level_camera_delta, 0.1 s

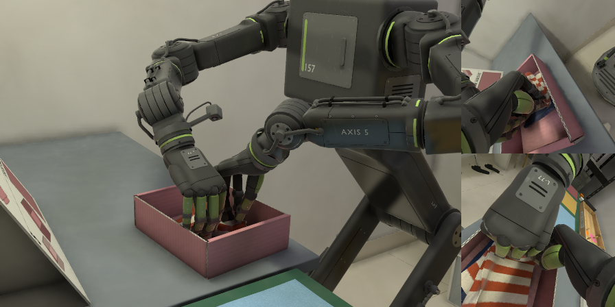R -28 391 809, 4 100 1, 63 -2 -78, 0, tips 16 38 124, 25 49 125, 5 49 126, -12 47 122, -28 49 109. L 23 394 869, -11 99 -5, 62 3 -78, 0, tips 13 -39 125, 22 -50 125, 5 -50 127, -12 -47 122, -27 -49 109. Base. Camera 438, 1 31 95, 100 -3 0

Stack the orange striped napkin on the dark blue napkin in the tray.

R501505497500500500500t500516494i494492497m500494497r500500500l500500500 L502504498500500500500t503483494i498508497m500506497r500500500l500500500 B500500500
